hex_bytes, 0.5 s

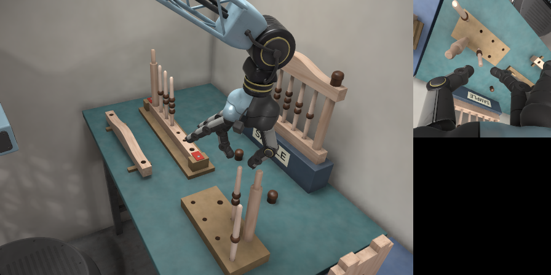R 105 498 621, -7 100 3, -88 -7 46, 36, tips 0 -30 176, 30 125 157, 0 29 178, -30 125 157. Base. Camera 758, 3 59 81, 100 -4 0

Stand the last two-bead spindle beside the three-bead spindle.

80B7E3988800800800D7C80083D7F88008008008007A47FC800800800800800800
